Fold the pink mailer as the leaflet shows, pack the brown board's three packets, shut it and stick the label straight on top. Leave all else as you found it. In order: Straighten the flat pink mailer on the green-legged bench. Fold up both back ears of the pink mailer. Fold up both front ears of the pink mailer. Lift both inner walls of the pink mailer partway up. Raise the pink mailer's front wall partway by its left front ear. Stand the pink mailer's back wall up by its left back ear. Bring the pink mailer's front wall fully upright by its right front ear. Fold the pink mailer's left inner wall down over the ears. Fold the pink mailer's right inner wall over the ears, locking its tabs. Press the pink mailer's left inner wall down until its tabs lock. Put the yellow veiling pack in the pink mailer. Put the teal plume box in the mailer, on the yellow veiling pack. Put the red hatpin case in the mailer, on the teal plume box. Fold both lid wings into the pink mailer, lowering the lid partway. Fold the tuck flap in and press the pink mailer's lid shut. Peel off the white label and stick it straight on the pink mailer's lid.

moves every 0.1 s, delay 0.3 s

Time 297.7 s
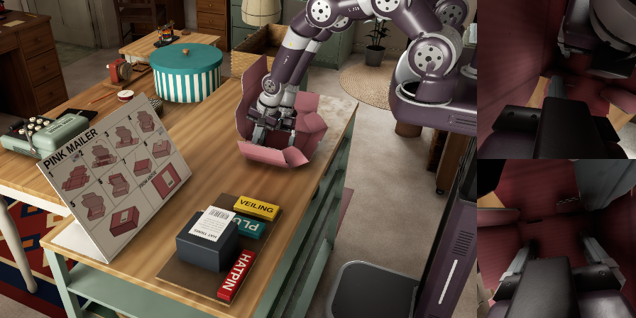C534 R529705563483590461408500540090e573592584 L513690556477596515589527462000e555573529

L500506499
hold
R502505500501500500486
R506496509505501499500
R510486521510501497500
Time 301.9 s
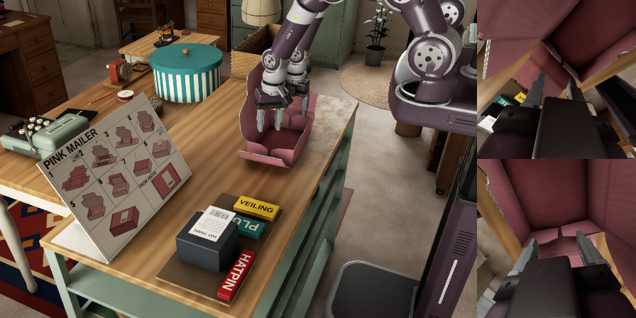C534 R548690607500600500408500540076e577569599 L521671546496600501595503531046e559556526

L482499475500462499500
L487500481500471500500
L492499489500483501500
L496499495500492501500
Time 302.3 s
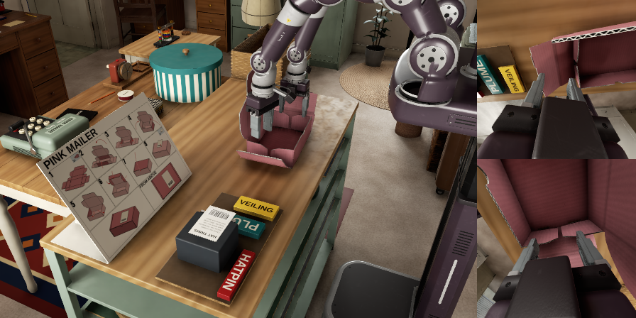C534 R548690607500600500408500540076e577569599 L515670536500600500561500579046e554556519

L499499498500497500500
hold
hold
hold
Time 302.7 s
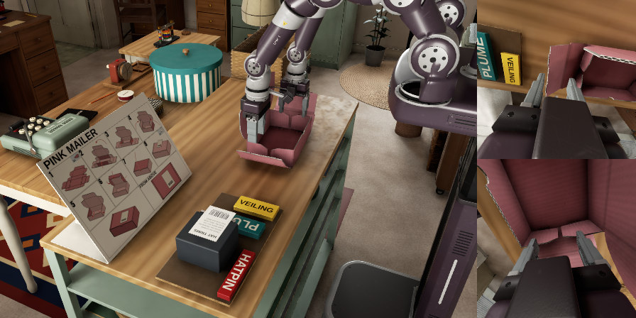C534 R548690607500600500408500540076e577569599 L512670531500600501540499591046e552557516

hold
hold
L502499501
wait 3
L496505489502499499500
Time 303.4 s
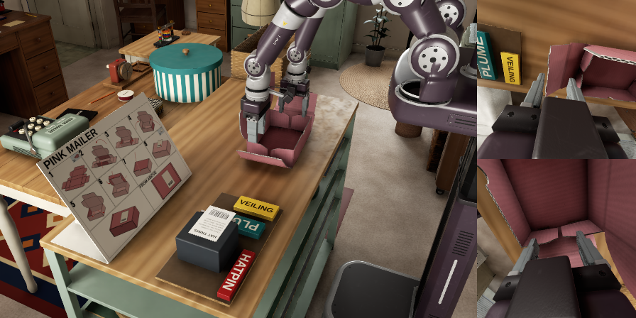C534 R548690607500600500408500540076e577569599 L512670532500600501540499592046e552557516

L492511478505499498500
L488517467509499497500
L487521463511498496500
L490527470514498494500
L495531484517499493500
